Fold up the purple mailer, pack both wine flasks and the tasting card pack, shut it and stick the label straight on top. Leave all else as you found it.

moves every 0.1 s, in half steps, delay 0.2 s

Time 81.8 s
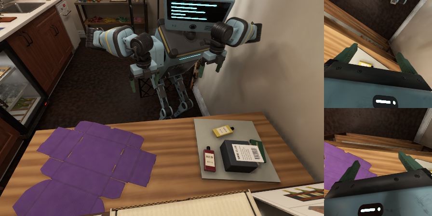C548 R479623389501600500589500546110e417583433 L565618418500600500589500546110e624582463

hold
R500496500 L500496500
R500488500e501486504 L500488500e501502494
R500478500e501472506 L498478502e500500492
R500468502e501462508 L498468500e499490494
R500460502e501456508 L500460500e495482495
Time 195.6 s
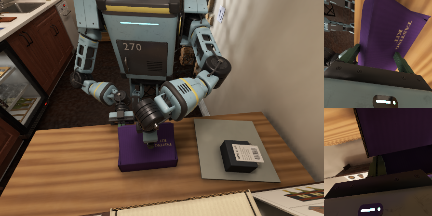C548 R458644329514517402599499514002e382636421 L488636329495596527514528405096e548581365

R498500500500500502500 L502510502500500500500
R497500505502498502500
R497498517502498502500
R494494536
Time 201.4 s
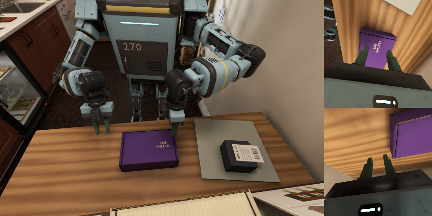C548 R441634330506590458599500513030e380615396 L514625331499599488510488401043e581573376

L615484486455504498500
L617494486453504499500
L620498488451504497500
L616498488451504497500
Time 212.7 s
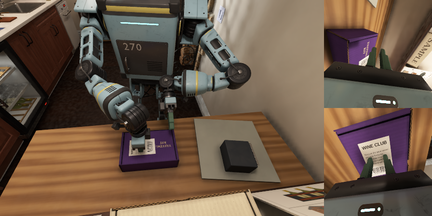C548 R480652325500600500488500599030e423596379 L512638337510544411505410456012e581598383

R504492501
R513472502
R531468504 L500498500
R542484506
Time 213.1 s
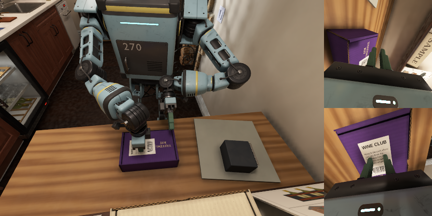C548 R481650325500600500489500599030e423596379 L512638337511544411505410456012e581598383

R538512505
R525530501
R512532500
R504522499
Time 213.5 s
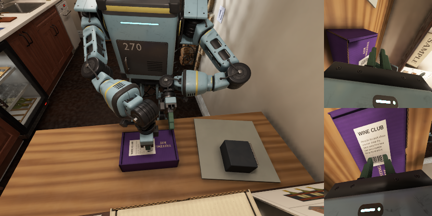C548 R489649327500600500488500599030e430593379 L512638337511544411505410456012e581598383

R500514500
hold
hold
hold
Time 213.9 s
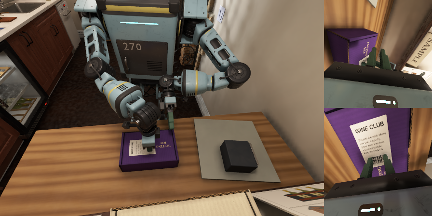C548 R490652326500600499488501599030e433594380 L511637337511544411505410456012e581597383

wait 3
L501500496
L503500493
hold
hold
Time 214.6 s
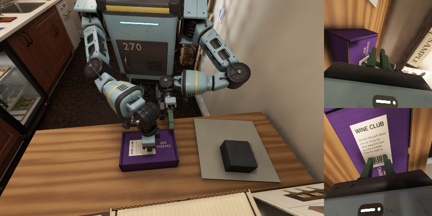C548 R490652326500600499488501599030e433594380 L512638337510544411505410456012e581598383

hold
R500484500 L502484498500500500528
R500454500502500500530 L502468498
R498424500e483466485 L500450500
R493422503e481464485 L498442502
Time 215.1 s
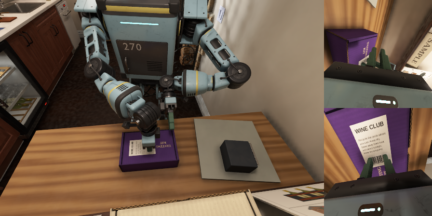C548 R490651327500600500488500599030e433594380 L512637337510544411505410456014e581597383

R485438505e475476488 L500448500
R471460508 L500468500
R445470512 L500482500
R420474517
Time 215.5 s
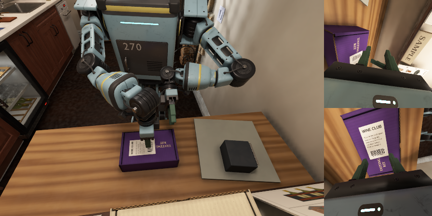C548 R488635327500600499488501599060e428588377 L512625337510544411505410456040e582592381

R402476520e394508498
R402476520e390484498
R420480517e407472501
R444486515e433474502
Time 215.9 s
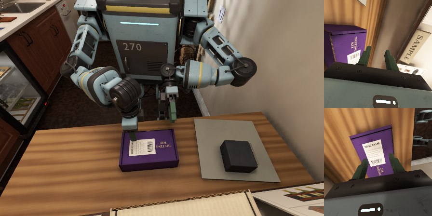C548 R472629330500600499489501599060e410590376 L512623337510544411505410456040e582591381

R471494508e466484502
hold
hold
hold
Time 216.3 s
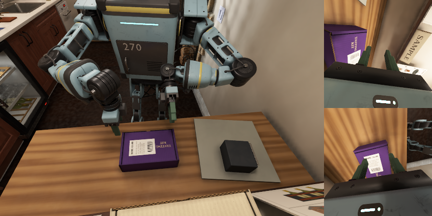C548 R459626333500600499489501599060e394585376 L512623337510544411505410456040e582591381

hold
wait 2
L498502502
hold
hold
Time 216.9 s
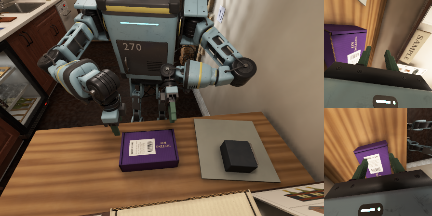C548 R459626333500600500488500599060e394585376 L512623337510544411505410456040e582591381

hold
hold
hold
hold
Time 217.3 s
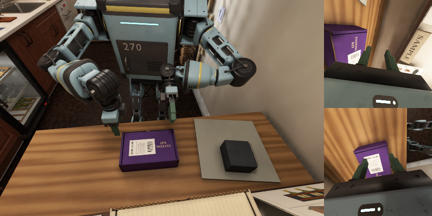C548 R459626333500600500488500599060e394585376 L512623337510544411505410456040e582591381

hold
hold
hold
hold
